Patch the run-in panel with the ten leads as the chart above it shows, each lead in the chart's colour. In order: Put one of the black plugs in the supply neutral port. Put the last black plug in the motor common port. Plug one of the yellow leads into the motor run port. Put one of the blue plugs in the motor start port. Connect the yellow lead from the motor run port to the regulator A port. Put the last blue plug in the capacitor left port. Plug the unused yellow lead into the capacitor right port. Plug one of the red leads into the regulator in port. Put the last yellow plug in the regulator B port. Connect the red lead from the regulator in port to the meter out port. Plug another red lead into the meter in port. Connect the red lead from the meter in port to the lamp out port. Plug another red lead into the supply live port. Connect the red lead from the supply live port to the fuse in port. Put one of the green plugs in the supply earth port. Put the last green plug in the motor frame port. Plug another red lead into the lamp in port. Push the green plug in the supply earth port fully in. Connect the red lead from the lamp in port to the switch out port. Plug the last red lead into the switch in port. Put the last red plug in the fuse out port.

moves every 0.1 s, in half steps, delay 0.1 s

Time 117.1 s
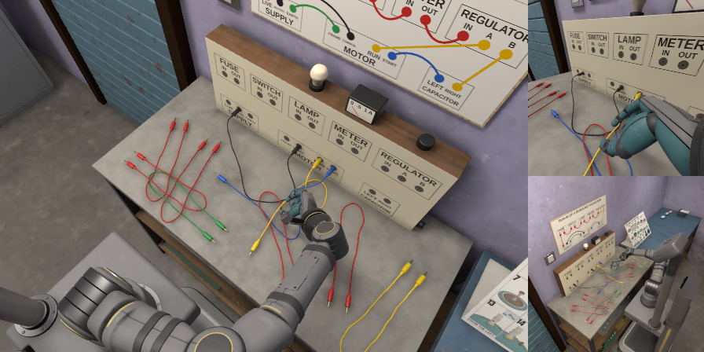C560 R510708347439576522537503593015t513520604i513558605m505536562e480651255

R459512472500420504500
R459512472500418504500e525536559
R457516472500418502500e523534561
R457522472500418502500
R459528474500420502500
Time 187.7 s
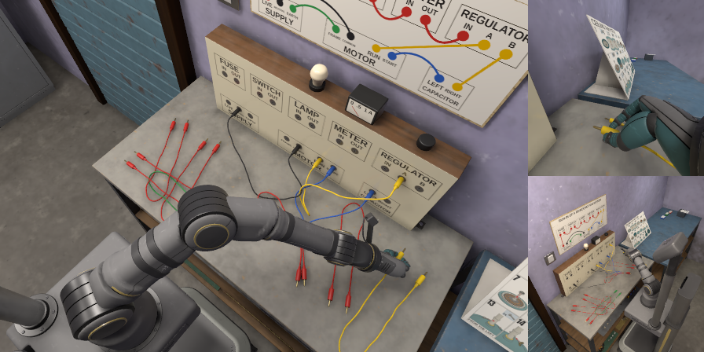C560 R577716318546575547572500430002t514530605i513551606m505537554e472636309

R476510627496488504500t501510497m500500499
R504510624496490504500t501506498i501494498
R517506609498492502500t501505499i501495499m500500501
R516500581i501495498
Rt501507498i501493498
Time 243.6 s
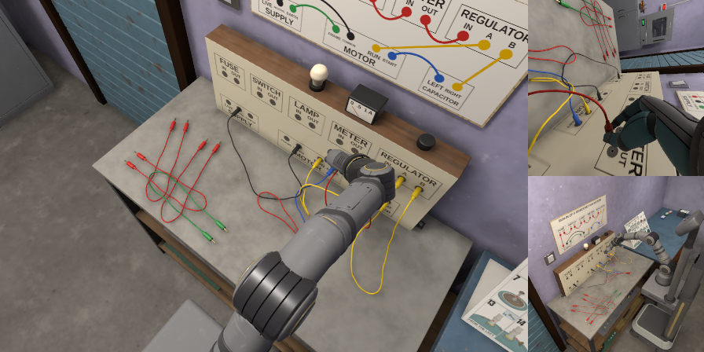C560 R546686366538580546423500564001t513530605i514550606m506538553e500619273

R502502502502498500500
hold
hold
hold
R506496504500502500500
R510492508500504500500t504520492i503480492
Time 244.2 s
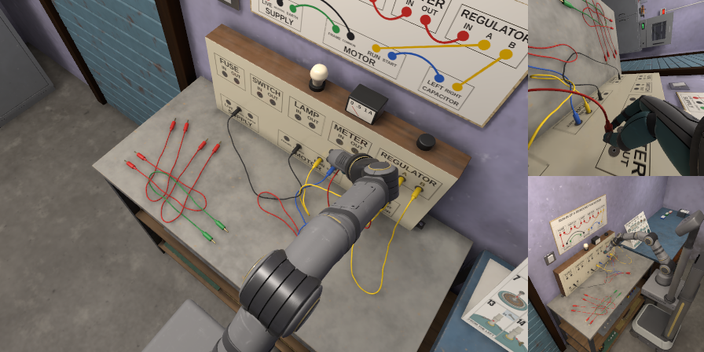C560 R546687366537580547422500562001t513530605i514550606m506538553e502621275

R510492510t504521491i503479491
R508494510
R506498508500502500500t502521491
R506500508
R506500508
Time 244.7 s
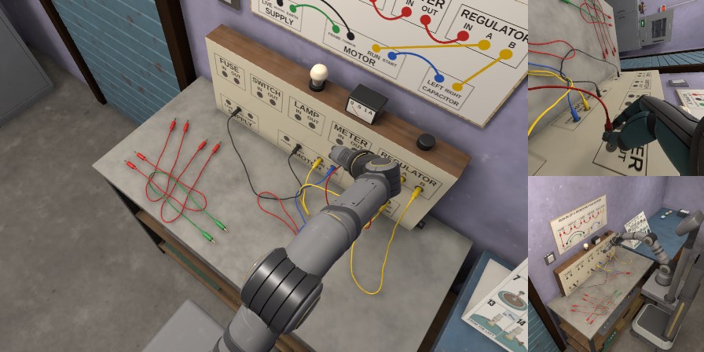C560 R548686368538580546423500564000t515531604i513550606m506538553e503622276

R506500506
R506502504
R506502504
R506502504t500521491i504479491
R506502504
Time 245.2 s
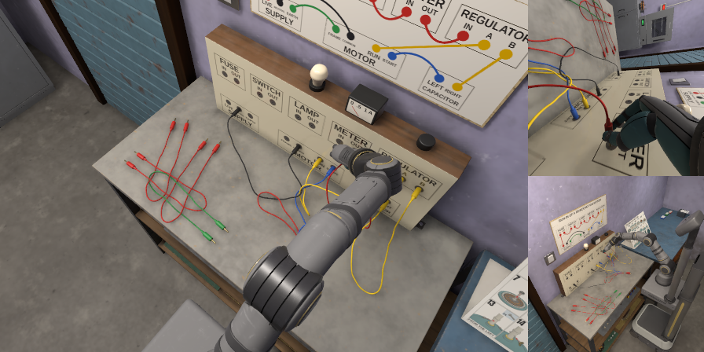C560 R549686369538580546423500564000t516531604i513550606m506538553e503623277

hold
Rt498520492
hold
hold
R502500494502492498500
R497500488502484498500
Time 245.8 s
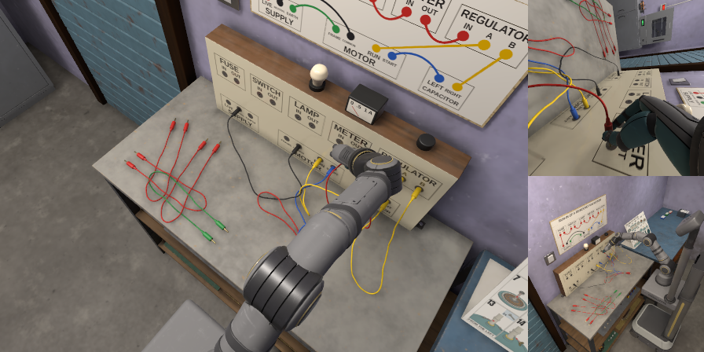C560 R549686369538580546423500564000t516531604i513550606m506538553e504624277

R495500484504478498500
R493500486504474498500
R498500490504478498500
R500500494504482498500
R502500498502488498500
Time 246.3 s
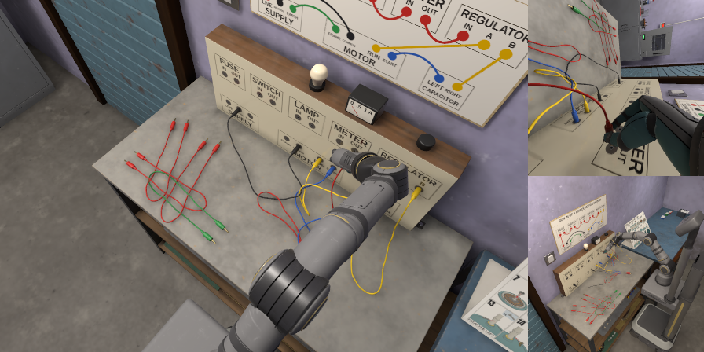C560 R548686367533579552415500553000t513531605i513550606m506538553e506624276

hold
hold
hold
R498500498500508500500
R496500496500516500500
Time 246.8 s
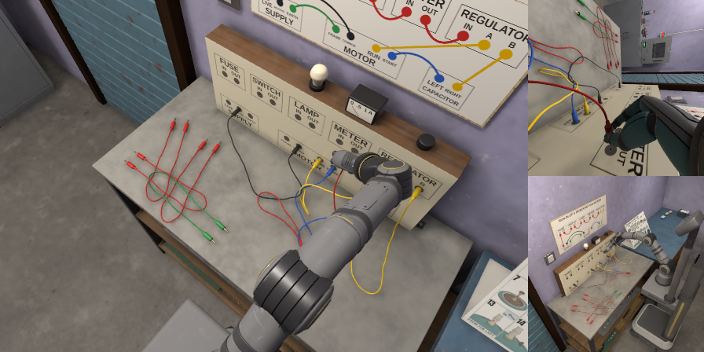C560 R548686367531578555413501549000t512531604i513550606m506538553e507625276

R492500496500522500500
R492498496500524500500
R498500500500522500500
R504498506500518500500
R509500512
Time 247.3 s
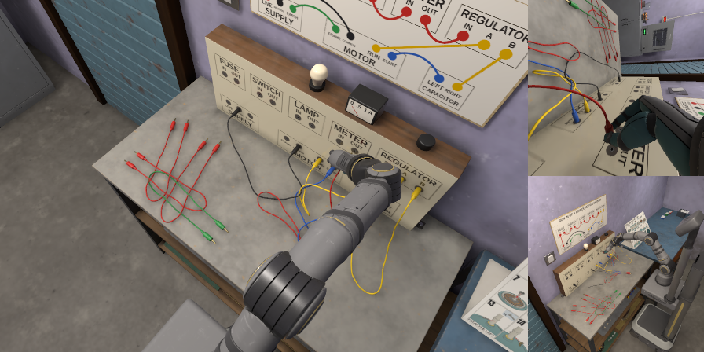C560 R547686367538578550420501559000t512531604i513550606m506538553e503621274

R511498514
R511500512
R508500508
R506500506t502521491
R504500504
